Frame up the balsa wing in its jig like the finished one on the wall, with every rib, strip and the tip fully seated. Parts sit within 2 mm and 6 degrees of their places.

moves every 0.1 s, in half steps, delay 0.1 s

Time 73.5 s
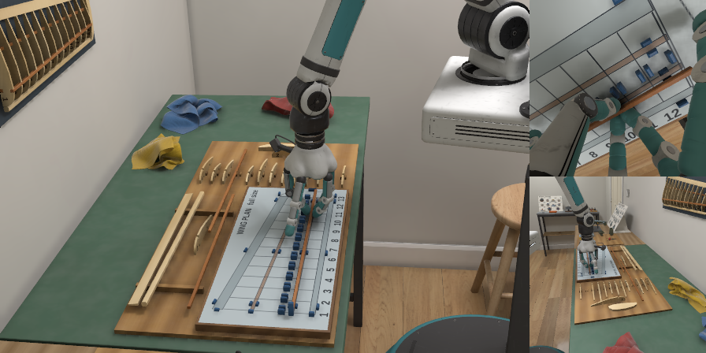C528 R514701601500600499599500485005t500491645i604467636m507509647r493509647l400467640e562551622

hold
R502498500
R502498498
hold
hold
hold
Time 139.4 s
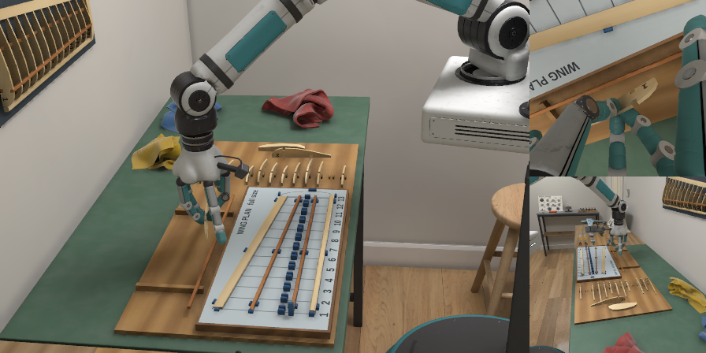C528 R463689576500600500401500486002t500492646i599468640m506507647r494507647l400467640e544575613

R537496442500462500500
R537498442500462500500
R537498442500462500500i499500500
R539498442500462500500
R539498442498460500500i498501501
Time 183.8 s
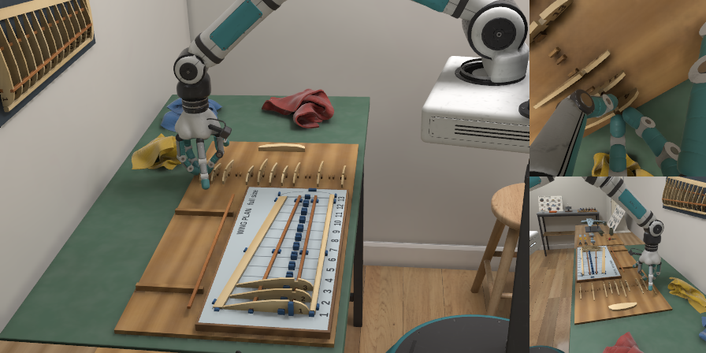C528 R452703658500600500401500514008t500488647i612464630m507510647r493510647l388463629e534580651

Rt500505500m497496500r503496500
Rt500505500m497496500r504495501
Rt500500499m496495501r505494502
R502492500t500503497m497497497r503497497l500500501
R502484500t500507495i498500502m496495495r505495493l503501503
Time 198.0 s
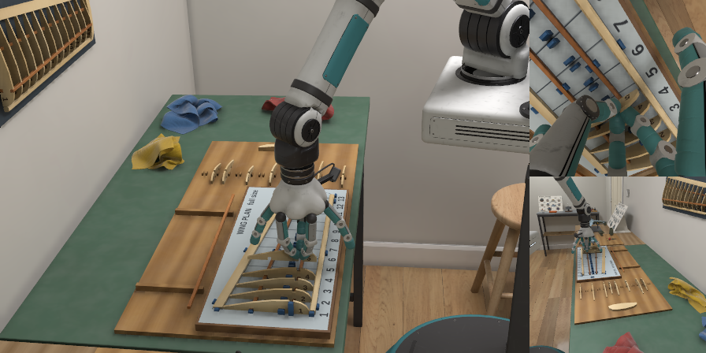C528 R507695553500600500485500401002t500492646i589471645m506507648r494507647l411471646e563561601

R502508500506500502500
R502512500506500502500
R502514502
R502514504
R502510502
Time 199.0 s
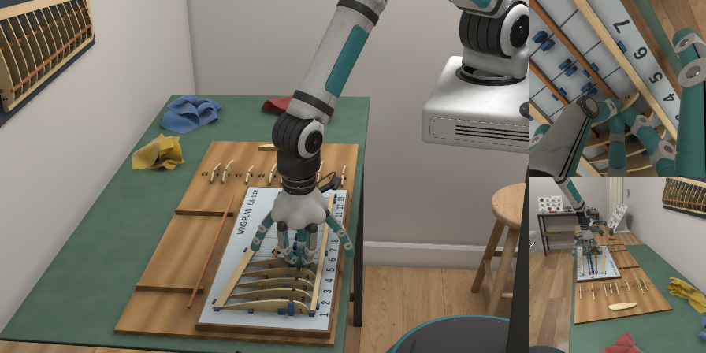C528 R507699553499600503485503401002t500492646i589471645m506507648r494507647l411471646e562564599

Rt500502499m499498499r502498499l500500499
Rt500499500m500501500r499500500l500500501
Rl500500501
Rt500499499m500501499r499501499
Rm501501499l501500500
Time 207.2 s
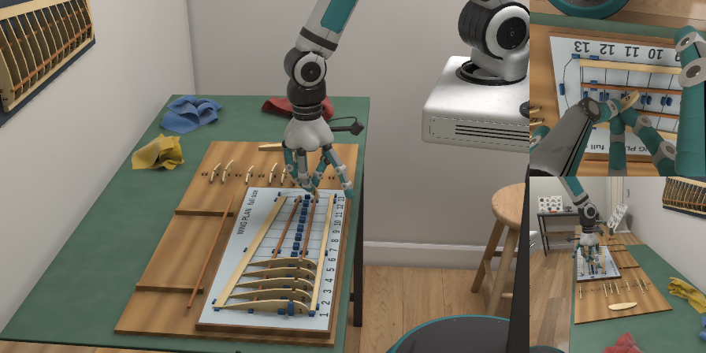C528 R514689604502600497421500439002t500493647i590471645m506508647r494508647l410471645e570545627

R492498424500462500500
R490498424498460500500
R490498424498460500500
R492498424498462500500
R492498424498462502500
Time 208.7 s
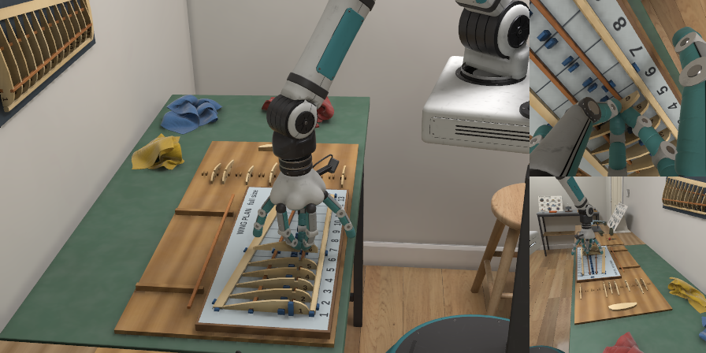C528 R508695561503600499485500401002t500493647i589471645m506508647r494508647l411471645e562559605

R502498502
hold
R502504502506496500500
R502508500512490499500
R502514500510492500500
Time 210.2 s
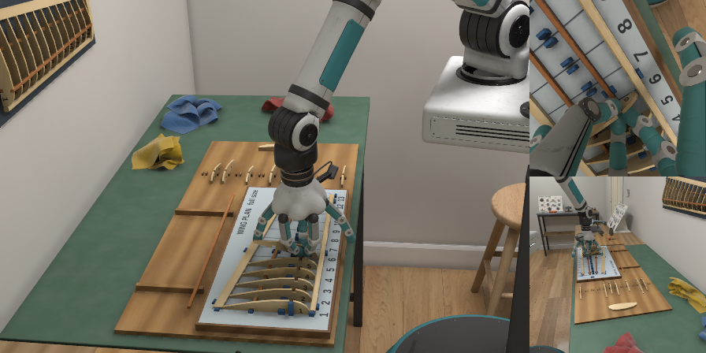C528 R508698561503600506489506401002t500493647i589471645m507508647r495508646l411471645e561562602

R502484500
R504480500
hold
hold
hold
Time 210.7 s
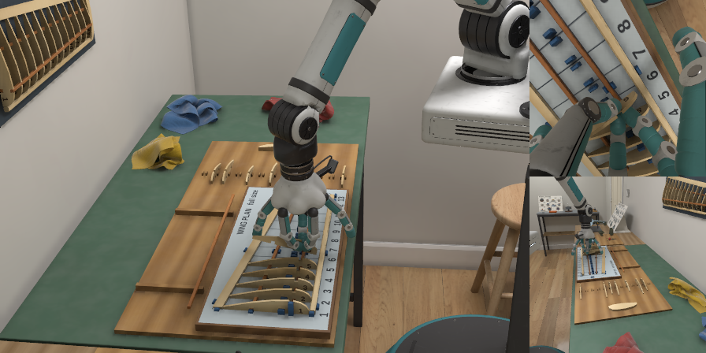C528 R508696561503600506489506401002t500493647i589471645m507508647r494508646l411471645e562561603

R500496504497504488500
R498494506495506478500
R496496506493508472500r505493495
R496496506493508474500
R498500504495506484500
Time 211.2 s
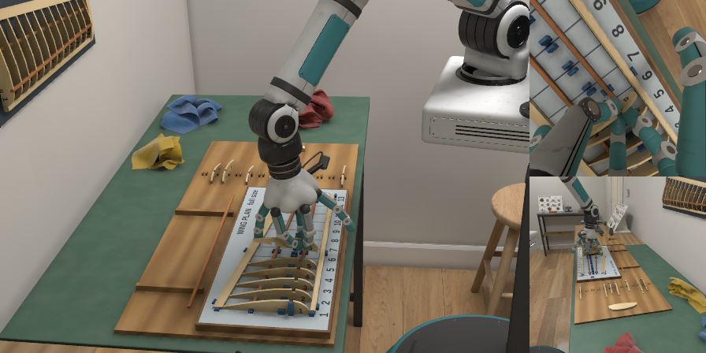C528 R508695562521598501485504401002t500493647i589471645m507508647r494508646l411471645e556565605

R502502504498502494500
hold
hold
hold
R502492500
R502486500
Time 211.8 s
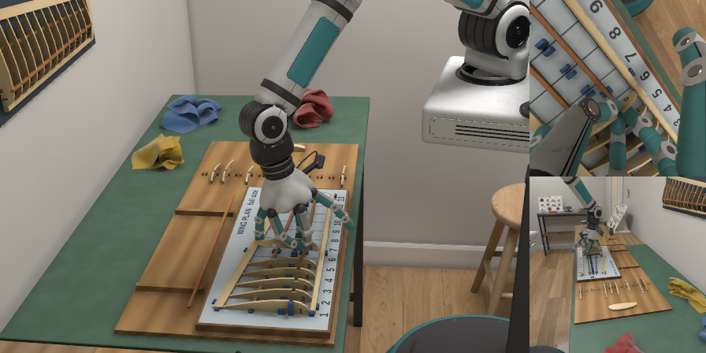C528 R508696562524597500484503401002t500493647i589471645m507508647r494508646l411471645e555565605

R502484500
R502484502
hold
hold
R502498500
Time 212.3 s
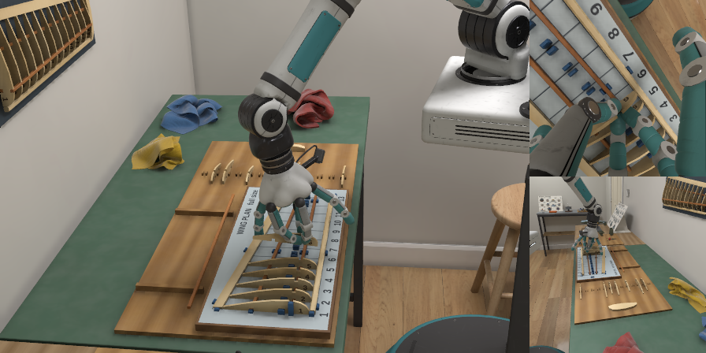C528 R508693562524597500484503401002t500493647i589471645m507508647r494508646l411471645e556564606

hold
hold
hold
R502506500500496494500
R500514500499492488500
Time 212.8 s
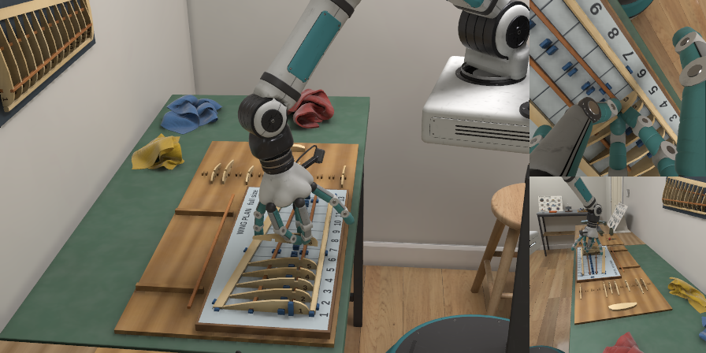C528 R508693562525597500485504401002t500493647i589471645m507508647r494508646l411471645e556565605

R500514502
R502508502
hold
hold
R502498500
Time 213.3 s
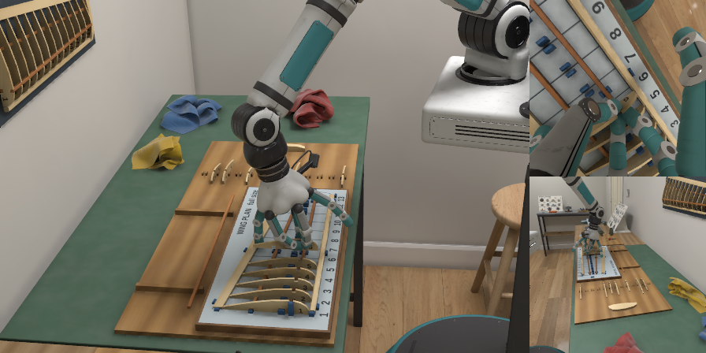C528 R508695562529596500488504401002t500493647i589471645m507508647r494508646l411471645e553568605

hold
Rt500508495r505492494
R502492502
R502486500
R502482500
R502484500
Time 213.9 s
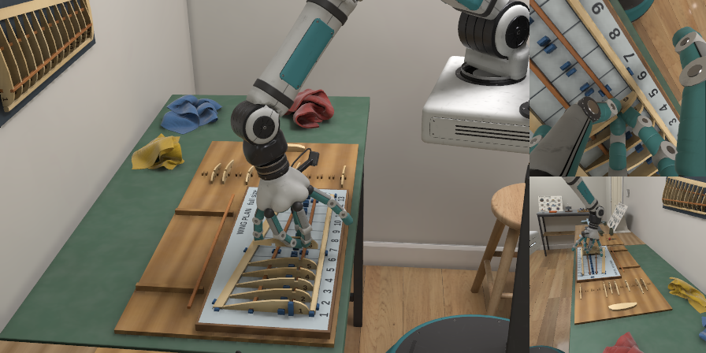C528 R508694562529596500488504401002t500493647i589471645m507508647r494508646l411471645e554567605

R502490502
hold
hold
hold
R502506500500498498500
R502516500502498496500
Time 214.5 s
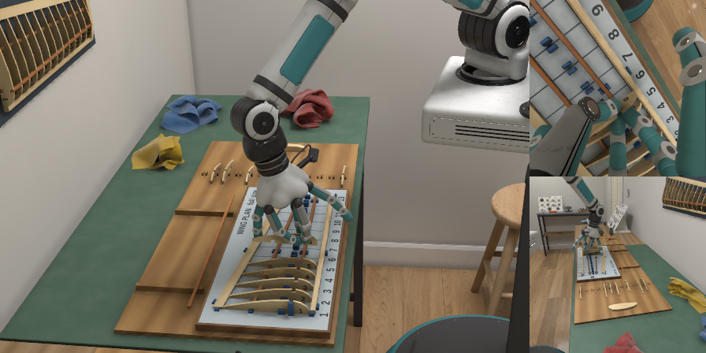C528 R507692562529596500488504401002t500493647i589471645m507508647r494508646l411471645e554566605

R502516500
R502508502
hold
R504500502
hold
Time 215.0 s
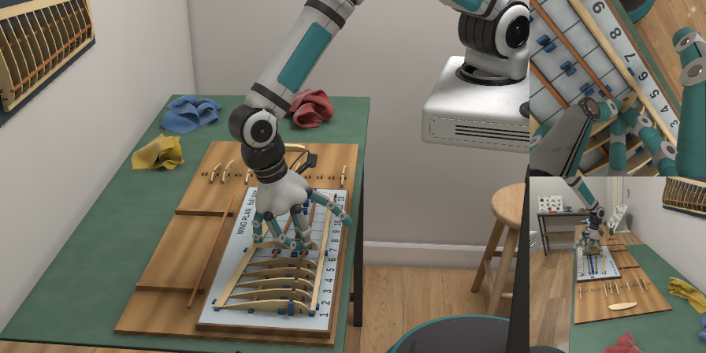C528 R507695562530595502489505401002t500493647i589471645m507508647r494508646l410471645e553569604

hold
hold
R502498500
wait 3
Rt500504498m497497498r503496498
Rt500501500m500499500r500499500
Rt500499500m500501500r500501500
Rm500501500
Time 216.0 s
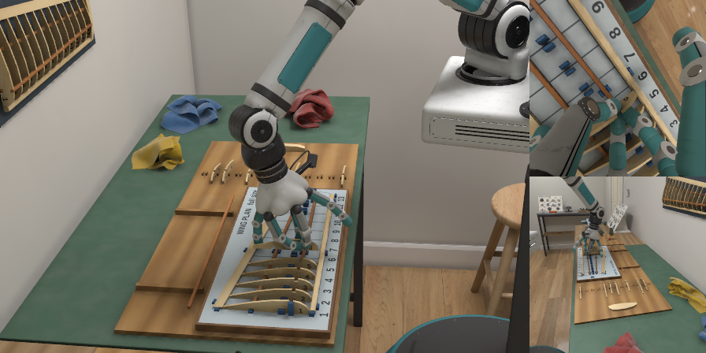C528 R507695561530595502488505401004t500491647i589471645m507509647r494508647l410471644e553569604

Rt500499499m500501499r500501499
Rm501501499r499501499
Rt500497499m502502499r499502499
Rt500497500m501501500r499501500
Rt500498500
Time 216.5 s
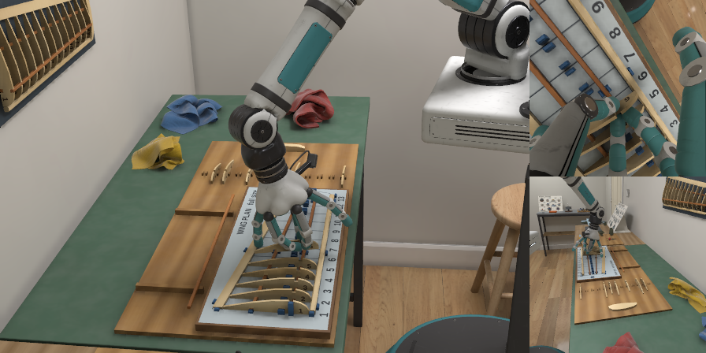C528 R507695561530595502488505401008t500490647i589471645m508510646r493510646l410471644e553569604

hold
R504494500r501499500
R504490500
R502488502t500498500i508498496r501500500l492497496
R502492502i513496492r500501500l487496493
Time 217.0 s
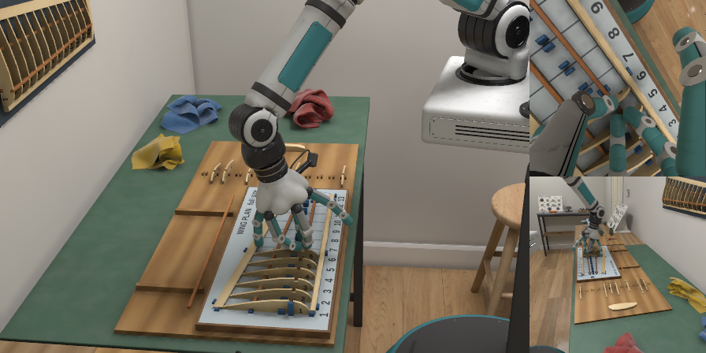C528 R508694561531595501489505401010t500488647i589471645m509511647r493510646l410471644e553568604

Ri513496492r499501501l487496492
Ri513496491l487496491
Ri509497494l489496491
R500492506500502502500i507498495m499500500l491497493
R499480512500508504500i506498496l494498495
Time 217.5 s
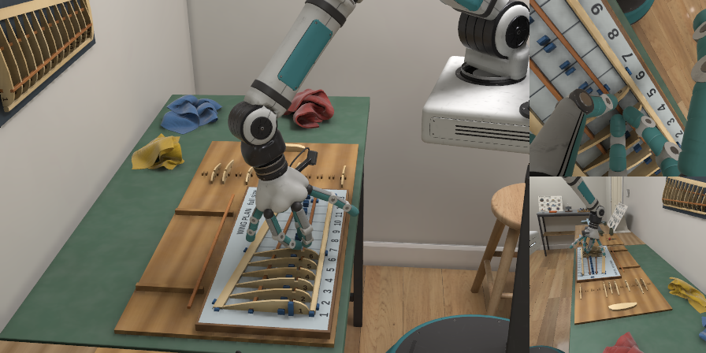C528 R508694561531595501489505401012t500486647i606466635m509511647r492511647l393465634e553568604

R491472530500518504500i505498496
R480474553500528506500
R471482571500532506500
R468490578500536506500
R468496580500538506500
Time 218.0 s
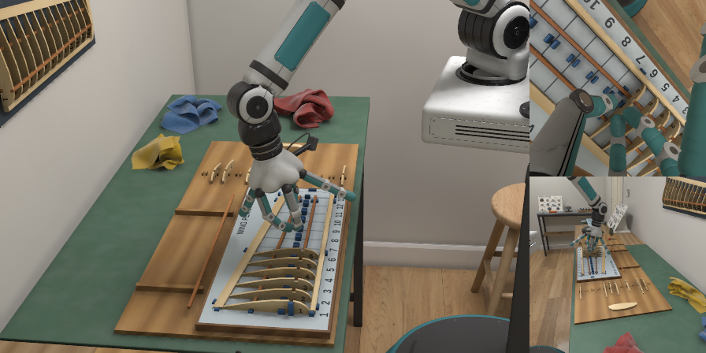C528 R502689574526597495467504406012t500486647i613463629m508511647r492511647l387463629e554561614

R468498580502536508500
R470498580504536508500
R470498580504538508500
R468496582504538508500
R468498582504536506500
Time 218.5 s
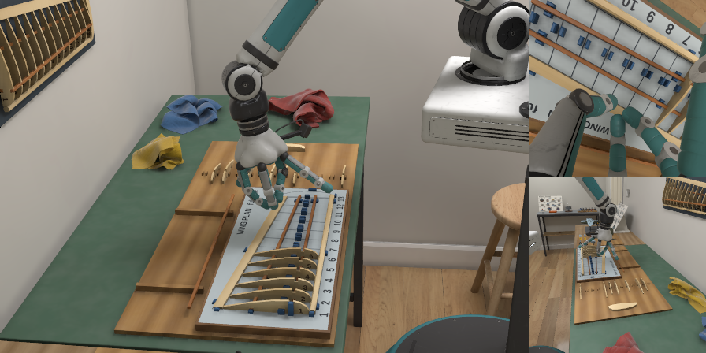C528 R493689595517598490436503423012t500486647i613463629m508511647r492511647l387463629e553557626

R468498580504536506500
R470498580504538506500
R468496580506538506500
R468498580506536506500
R468498578506536506500
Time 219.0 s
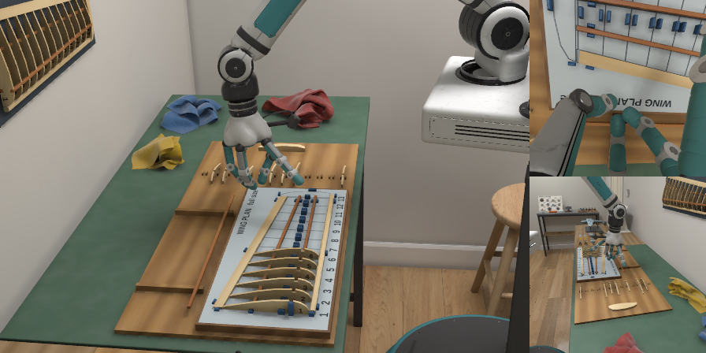C528 R483689616508599489414502450012t500486647i613463629m508511647r492511647l387463629e552557635

R468498578506538504500
R468498580508538504500
R470498580508536504500
R470498578508536504500
R468500578508536504500
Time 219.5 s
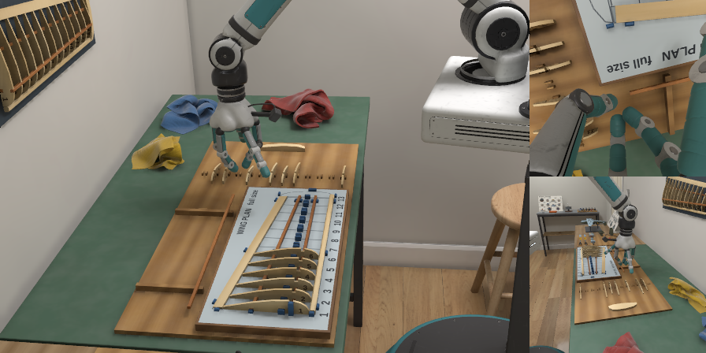C528 R474689637502600494402501482012t500486647i613463629m508511647r492511647l387463629e549559644

R468506578508538502500
R470514578508538502500
R477526559506530502500
R489540531504518502500
R498536510
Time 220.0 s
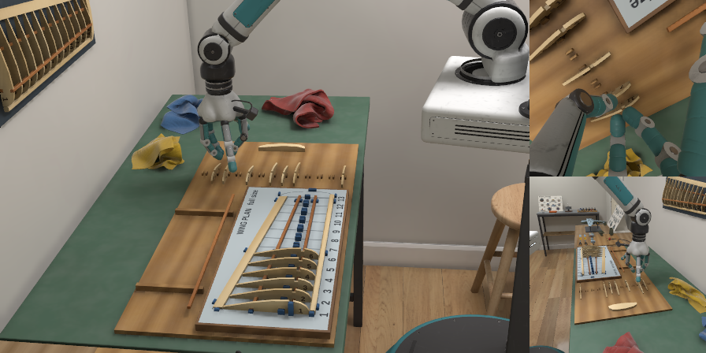C528 R466692655500600499401500512012t500486647i613463629m508511647r492511647l387463629e544564649

R502518502
R502502500500500500500
hold
hold
R502512500
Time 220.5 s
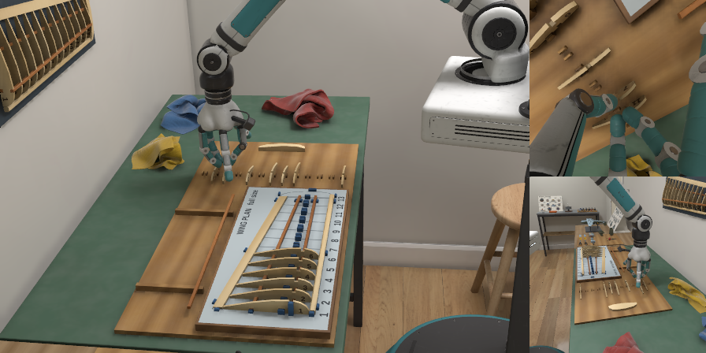C528 R465697656500600500401500515012t500486647i613463629m508511647r492511647l387463629e542567650

R502526500
R502528500
R502520500500502502500
hold
R504500502
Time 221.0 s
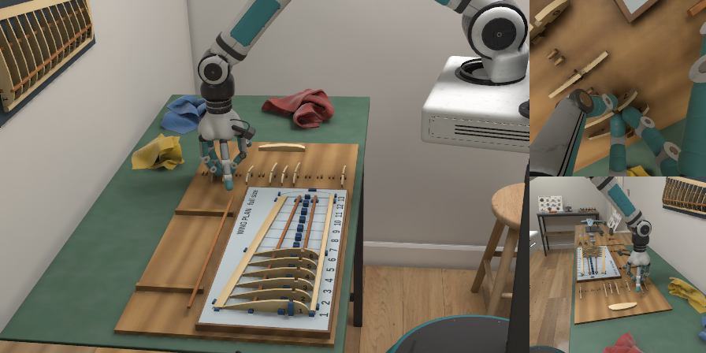C528 R465703656500600500401500516012t500486647i613463629m508511647r492511647l387463629e540570650

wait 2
Rt500502500m499498500r501498500
Rt500505500m497496500r503496500
Rm497496500r503495500
Rt500505500m496495500r504495500
Rt500505500m495494502r505494502
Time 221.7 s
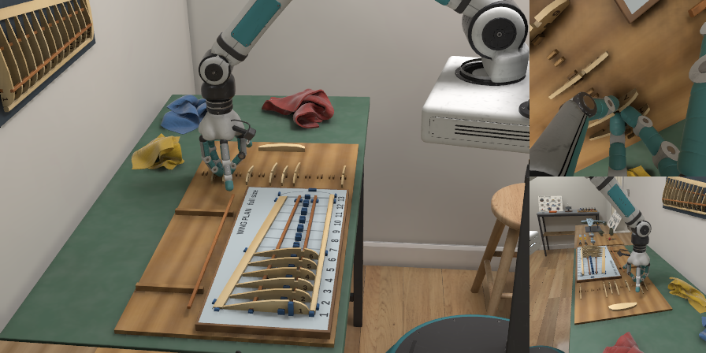C528 R465703656500600500401500516005t500490647i613463629m507508648r493508648l387463629e540570650

Rt500502499m496495500r505495500
Rt500505496i498501501m496495494r505495494l502501502
Rt500507494i495502505m493492490r507492490l505502505
R502498500t500509494i494502505l507502506
R502488500i494502505l507502506
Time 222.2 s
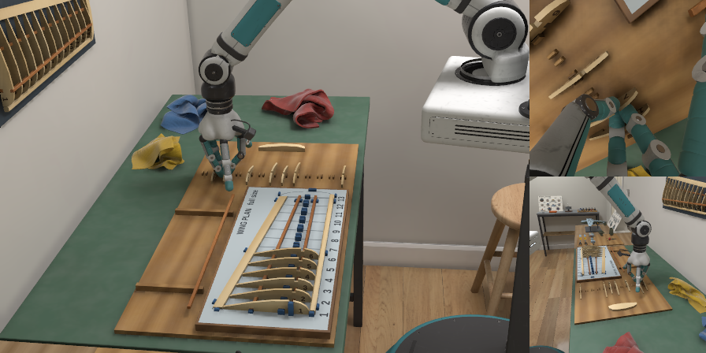C528 R465703656500600500401500516001t500491646i610464632m506506648r494506648l390464632e540570650

R502474502t500507496i493502506l506502505
R502456502i495502504l506502505
R504442498500496500500l506502504
R515446475500484500500i498501501
R528458453500470498500
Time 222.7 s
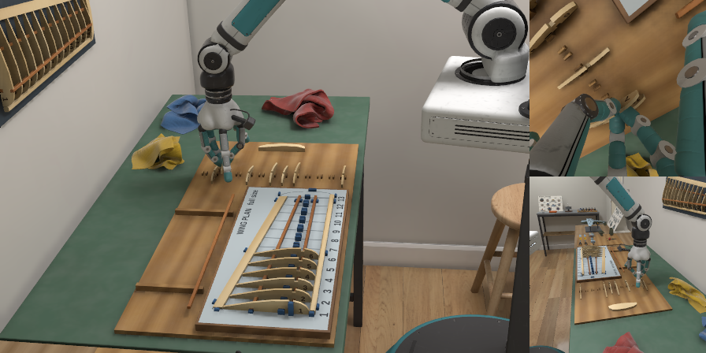C528 R466693655499600500401499513002t500492646i601467639m506507647r494507647l399467639e545564649

R535476436500464500500l504501503
R537488432500464500500i496501502l506502503
R539494430500464500500i495501503l505501503
R539496430498464500500i495502503l501500500
R539498430498464500500i495501503l502501501
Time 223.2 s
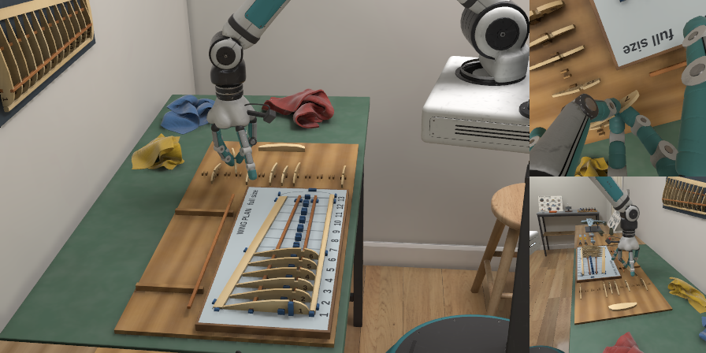C528 R475689637499600500402500480002t500492646i596469642m506507647r494507647l406469643e551557640

R539498430500462498500
R539498428500462500500
R539498428500464500500l503501501
R539496430498464500500
R541498430498464500500
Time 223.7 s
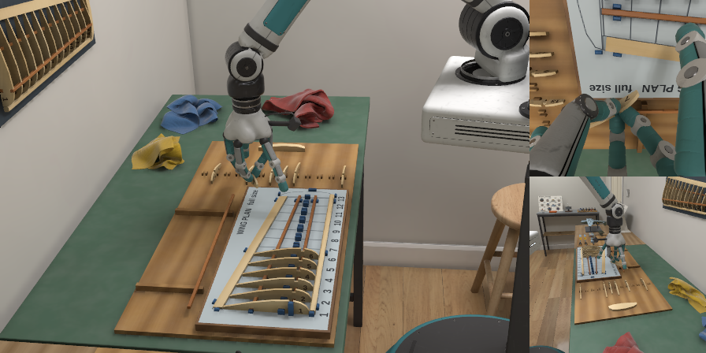C528 R485689618500600500414500448002t500492646i592470644m506507647r494507647l409470644e556554632

R539498430500464500500l502500501
R539498430500464500500
R539498430500464500500
R539498430498464498500
R539498430498462498500
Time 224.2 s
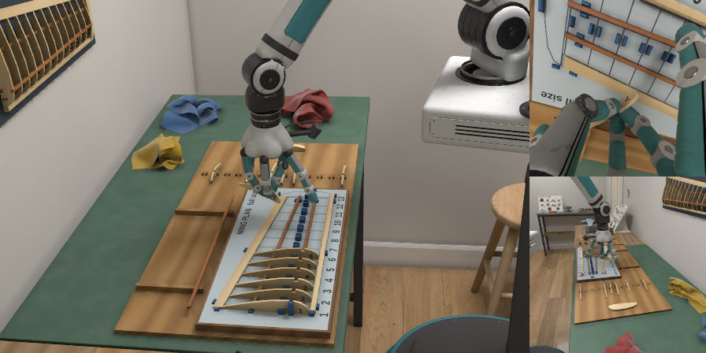C528 R495689599499600500436500423002t500492646i592470644m506507647r494507647l411471645e561552623

R539498430500462500500
R539498430500464500500
R539500430498464500500
R539504430498464500500t500506497m493492494
R537512434500466500500
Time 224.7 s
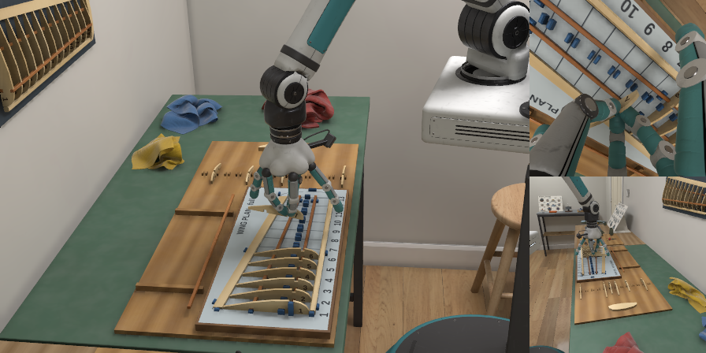C528 R504689579500600500467500406002t500492646i592470644m506507647r494507647l411471645e565552614

R528524451500472500500
R517530471498480500500m494493495
R508520490498490500500
hold
hold
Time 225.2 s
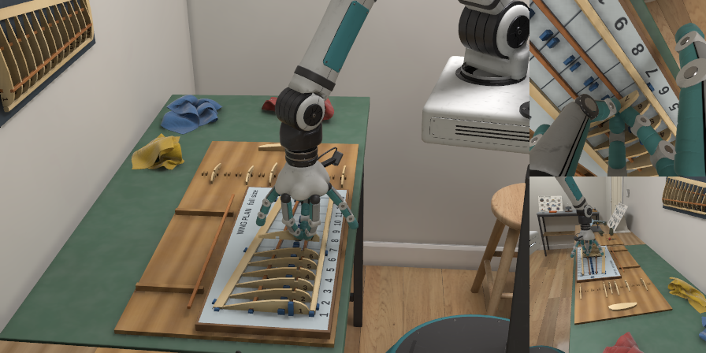C528 R509695570500600500485500401002t500492646i592470644m506507647r494507647l411471645e564555609

R504504502506500500500
R504510502512500499500
R504514502
R502514502
R502512502
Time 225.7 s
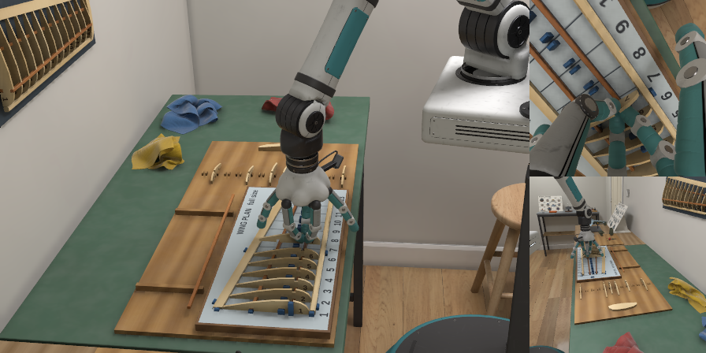C528 R510698570500600505485505401002t500492646i592470644m506507647r494507647l411471645e563558607

R502510502
hold
hold
hold
Rt500503498m497497497r503497497
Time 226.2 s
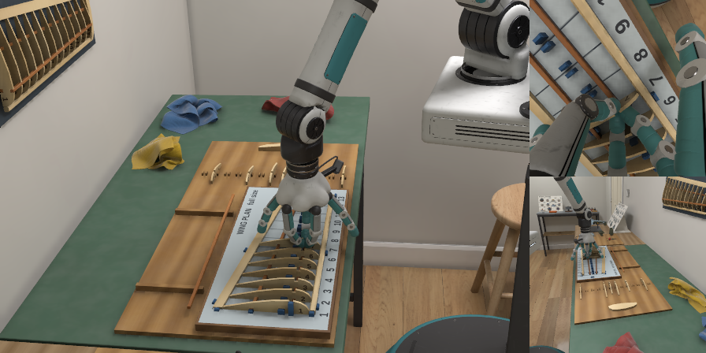C528 R510700570500600505485505401002t500492646i592470644m506507647r494507647l411471645e562559606

Rt500501500m500499500r500499500
Rt500499500m500501500r500501500
R502498500t500499500m500501500
Rt500499499m500501499r500500499
Rt500499499m501501499r499501499
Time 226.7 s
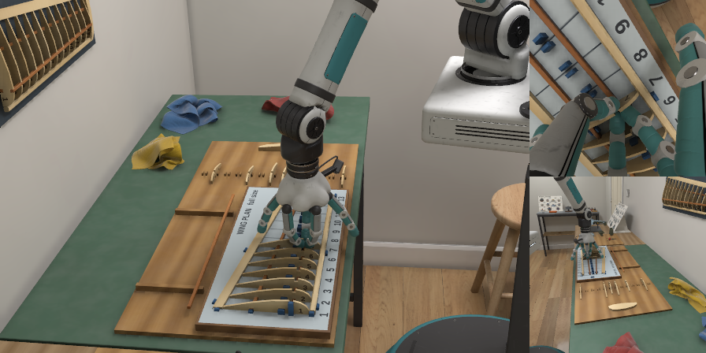C528 R510700570500600505485505401005t500490646i592470644m507508648r493508648l411471645e562559606

Rt500496500m502502500r498502500
hold
Ri507498496m501503500r499502500l492498496
Rt500500501i511497493l487496493
R502494502l488496493
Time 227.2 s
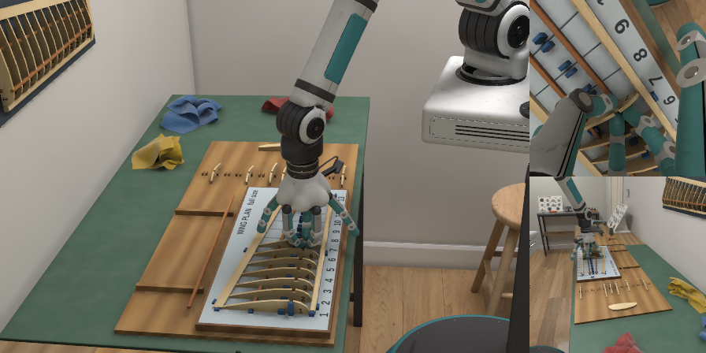C528 R510700570500600505485505401012t500486646i597468642m509511647r492510647l405469643e562559606

R502486502i510497493r500501500l489496492
R502476502i509497493l491497493
R502468502t500499500i509497493m499500500l491497492
R502472500i506498494l492498494
Ri504499496
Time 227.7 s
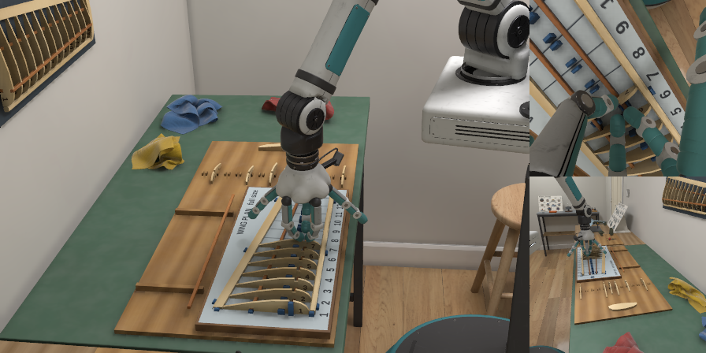C528 R510694570500600505485505401012t500486647i610464631m509512647r492511647l391464632e564556608

Ri503499497l497499497
R500498502i502499498
hold
R502492506500502500500i504499496l499500499
R502480510500508500500
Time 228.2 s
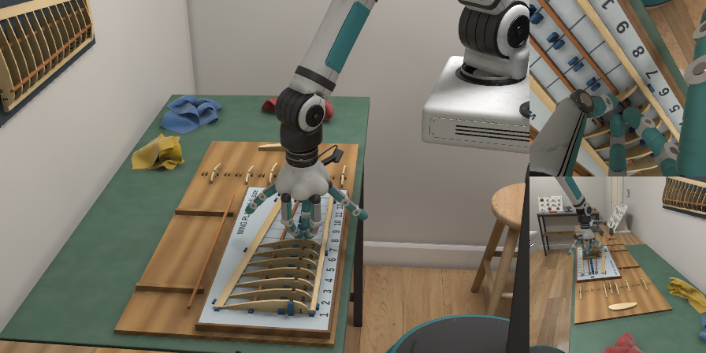C528 R510693570500600505484505401012t500486647i609464632m508512647r492511647l388463629e565555608

R501474526500518500500i504499496
R500476548500528498500
R499484562498534498500
R497490566498536500500i503499497
R499494568498538500500
